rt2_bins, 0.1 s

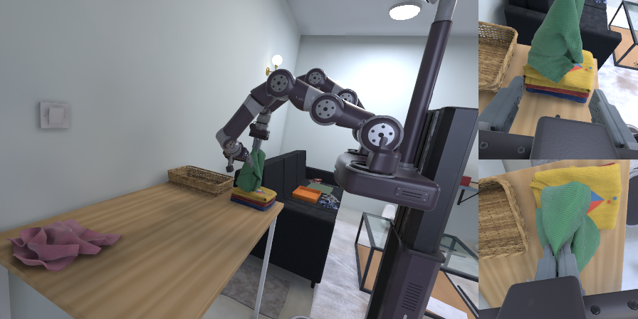R 568 -185 278, 9 0 -100, -100 0 -9, 7. L 559 6 247, -1 -85 -53, -100 0 1, 85. Base. Camera 181 969 463, 37 -91 -19, -91 -40 14

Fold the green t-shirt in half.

0 128 128 128 128 128 128 240 128 126 128 127 127 128 24 128 128 128
